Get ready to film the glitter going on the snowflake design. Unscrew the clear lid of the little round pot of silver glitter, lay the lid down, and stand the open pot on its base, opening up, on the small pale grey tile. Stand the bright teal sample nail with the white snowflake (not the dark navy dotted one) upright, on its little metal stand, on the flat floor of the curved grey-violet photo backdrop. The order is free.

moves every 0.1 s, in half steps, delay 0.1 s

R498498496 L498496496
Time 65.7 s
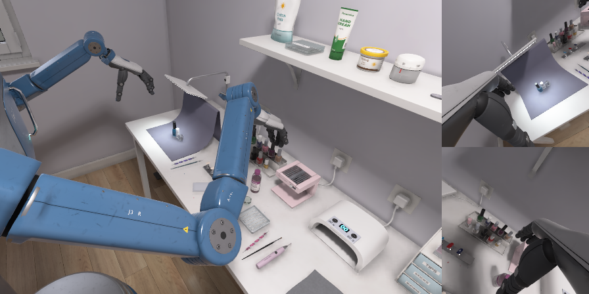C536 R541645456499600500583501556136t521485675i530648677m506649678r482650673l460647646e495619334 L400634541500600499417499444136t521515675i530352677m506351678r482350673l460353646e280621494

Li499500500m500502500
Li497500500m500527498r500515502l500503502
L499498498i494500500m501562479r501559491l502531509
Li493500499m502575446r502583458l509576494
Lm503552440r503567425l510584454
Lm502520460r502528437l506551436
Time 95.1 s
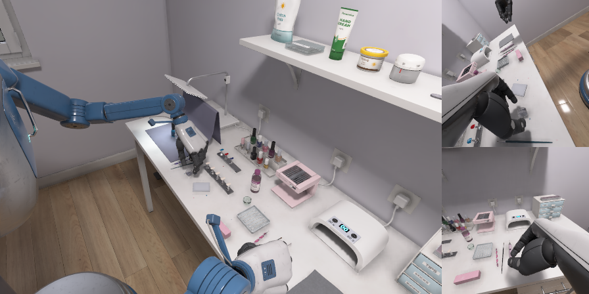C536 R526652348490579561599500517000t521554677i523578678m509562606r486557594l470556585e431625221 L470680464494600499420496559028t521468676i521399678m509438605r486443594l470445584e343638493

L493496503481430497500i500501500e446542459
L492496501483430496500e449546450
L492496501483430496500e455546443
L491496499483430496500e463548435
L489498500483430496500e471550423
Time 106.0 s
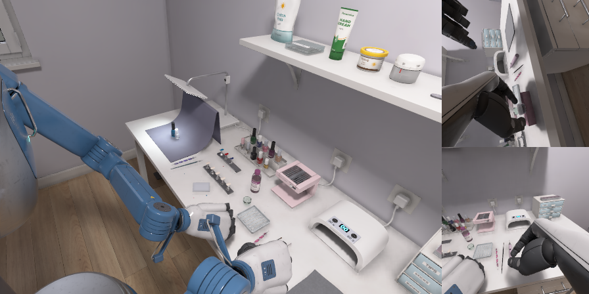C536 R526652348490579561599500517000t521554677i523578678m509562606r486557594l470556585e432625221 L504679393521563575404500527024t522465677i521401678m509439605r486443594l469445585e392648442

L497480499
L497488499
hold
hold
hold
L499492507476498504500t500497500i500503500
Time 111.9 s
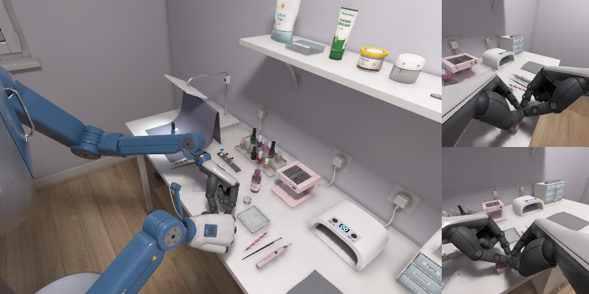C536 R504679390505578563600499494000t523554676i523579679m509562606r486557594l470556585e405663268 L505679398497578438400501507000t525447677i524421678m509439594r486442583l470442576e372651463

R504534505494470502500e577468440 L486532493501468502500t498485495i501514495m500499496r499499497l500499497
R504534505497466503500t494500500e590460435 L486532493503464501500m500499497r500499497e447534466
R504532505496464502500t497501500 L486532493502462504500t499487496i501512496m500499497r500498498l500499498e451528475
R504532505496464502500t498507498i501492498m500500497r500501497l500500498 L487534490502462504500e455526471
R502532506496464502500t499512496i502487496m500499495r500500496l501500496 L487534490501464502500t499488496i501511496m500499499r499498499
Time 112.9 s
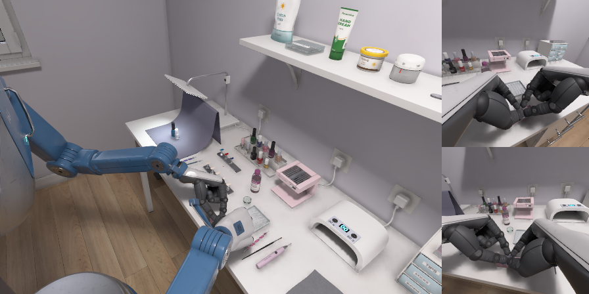C536 R507679391466578552583499555000t524553676i523579678m509561597r486557585l470557577e454634242 L502678397535578448416501446000t523446677i523421678m509436589r485439579l469441572e352663448

R499534509496466502500t499511497i502490496m500500496r500501496l500501497 L490534487502464504500t499491497i501508497e483522433
R498532510496466500500t498511497m500500496r500501496l500501497 L493536488502464504500t499493498i501507498e489518437
R496532506497472499500i501491497m500500496l500501497 L494534490500470506500i501506498e496510454
Rt498513496i501488496m500501497r499502498 L496534491500482506500t499491497i501508497e499506472
Rt498514496m500501497l500501498
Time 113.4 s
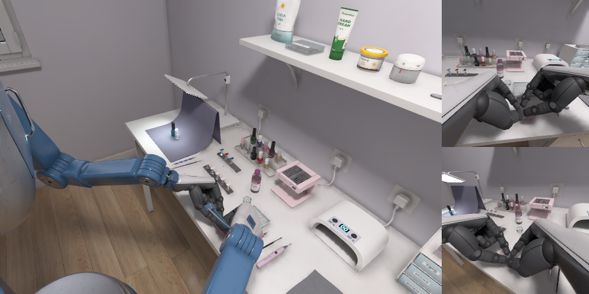C536 R508679391455578543569500573000t525552677i524578678m509562591r486559581l469559573e469624244 L501678397546578457431501428000t524446676i524421678m509436589r485439579l469441572e350666437

Rm500502498r499502499l500501499 Lt499490497i501509497
Rt498513496r500502499 Lt499487496i501513496
Rt498512496i501489496 Lt499485495i502515495
R490530502497500499500i501490496 L500532496
R490522502 L500526496t499486496i502514495
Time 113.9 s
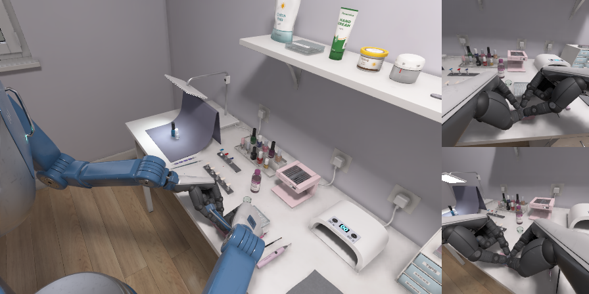C536 R508679391455578543569500573000t525552676i524578678m509564589r486561580l469560572e469624244 L501678397546578457431501428000t524446676i524420678m509436589r485439579l469441572e350666437

R490516502 L500518496
R490508502t498514496i501487496 L500512496
R490502502t498516495i501485495 L500506494t499488496i501512496
R492498501 L498500494t499489496i501511496
R493490499t499514495i502487495 L497492497t500490497i502510497
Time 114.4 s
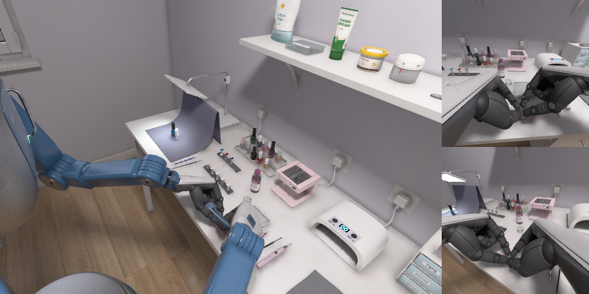C536 R507678392455579542569500572000t523553676i523579678m509564589r486561580l469560572e469624243 L501678397545579458431500428000t523446676i523420678m509436589r485439579l469441572e351666436

R497482497t500512496i502489496 L494484500t500491497i502509497
R500478496t500510497i502490497 L491480504
R500486496i502491497 L492486506t499495498i500505498
R499496498 Lt500497499i500503499m500500501r500500501l501500501
Lt500496499i500504499
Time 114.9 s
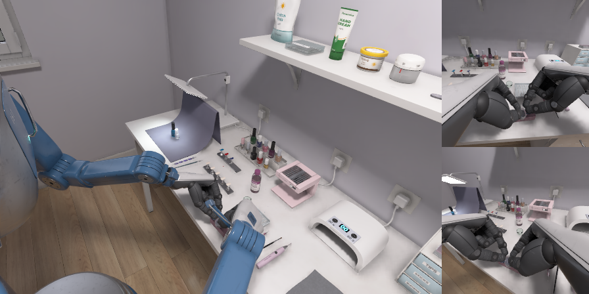C536 R507675391455579542569500572000t522557675i524574677m509564589r486561580l469560572e469622242 L500675397544579458431500427000t522442675i523424677m509436589r485439580l469441572e351666436

Rt499497501i499503501m500498516r500496514l501496513 Lt500495499i501505499m500500502r500501502l501501502
Rt500501500i499500500m500498515r500496512l501496511 Lt500494498i501506498
Rt500496501i499505501r500498509 Lt499505501i499496501m500502514r500503512l501503510
R495500498500512500500m500500503r500500503l501500503 L503500501500514500500i499495501
R490502498500532500500t499497501m500500502 L510502502500532500500e519476579
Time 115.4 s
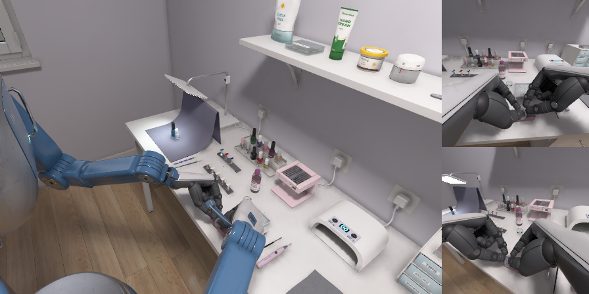C536 R508675391457579544571500570000t522554676i523579678m509562604r486557592l470555584e468622241 L500675397543579456429500430000t521445676i523422678m509439602r486443591l470444582e351665438

R484502498500546500500 L514500507500546500500t500502501m500500503r500500503l500500503
R481500497500550500500e405576500 L514498512499550498500
R483500496500552500500 L511496511497552499500
R483502496499552498500e382596534 L510496509498554501500
R483502496499554498500e401576539 L512496508498556501500
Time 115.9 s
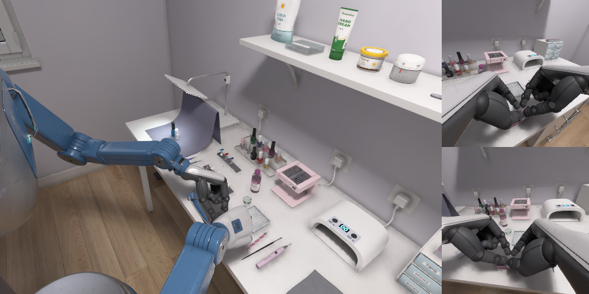C536 R505675390482578559596500528000t521553677i523580678m509562606r486557593l470555585e444640243 L503676397516580442404500473000t521447677i523420678m509439605r486443594l469444585e361653466

R482502499500556500500e427558539 L514496507497556499500
R481500501500556500500e434556551 L514496507497554499500
R484500502499548498500e431560563 L510496504497546499500
R489504505497528499500 L505502502497526499500
R495510504 L500510500
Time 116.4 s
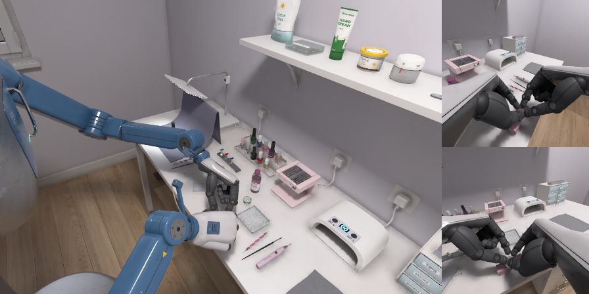C536 R504676390506578562600500490000t521553677i523580678m509562606r486557593l470555585e426654254 L505676398494579439400500510000t521447677i523420678m509439605r486443594l469444585e376638480

R499516503 L497514499
R497522503 L498516496500500500500
R496522502 L497520497
R499524503500496500500t500499500 L497524497500496500500
R502524504498482501500 L492524497500482500500
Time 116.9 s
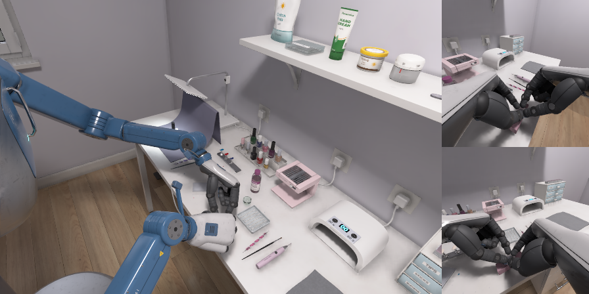C536 R504679390505578562600499493000t522554676i523581678m509562606r486557593l470555585e425654254 L505679398496579439400501508000t523447677i523420678m509439605r486443594l469444585e375639479

R506524504498470501500i499500500 L490524496501470502500
R507524506498466501500e579448455 L488524492500464500500
R506526504498466501500 L488524492500464500500t497501500
R504526505498466501500t498498501 L487524490500464500500
R505526507499464503500 L489524489501464502500t496501500
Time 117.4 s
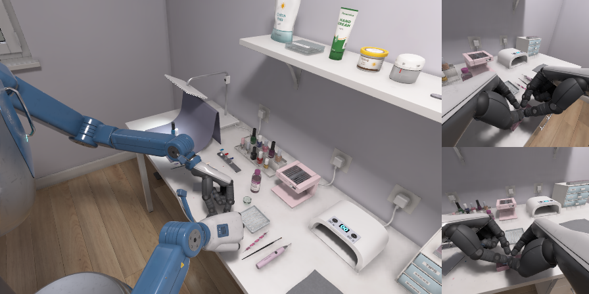C536 R505679390486578560597499524000t523553676i523580678m509562606r486557593l470555585e445639242 L503679398515578440403500477000t523447676i523419678m509439605r486443594l469444585e364648473

R505526507499464503500 L489524489501462502500
R503526507498466501500 L491524489503462501500t496501500
R501526508498466501500t497498501 L490524487502464499500t496501500
R501526508498466501500 L491526489502464499500t495501500
R501526508498466501500i499501501 L491526489501462502500t496503500
